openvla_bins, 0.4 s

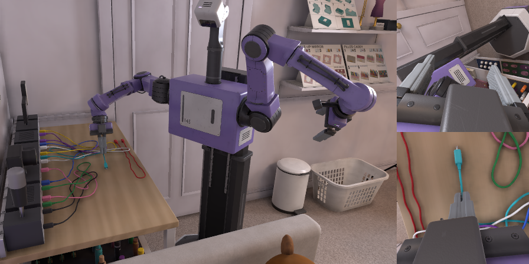R -418 84 1481, 11 99 -2, -92 9 -37, 2. L 419 -24 1161, -22 36 91, -24 88 -41, 94. Base. Camera 675, 5 -93 -36

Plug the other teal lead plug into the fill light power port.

127 136 131 128 128 128 0 128 128 128 128 128 128 255 128 128 128
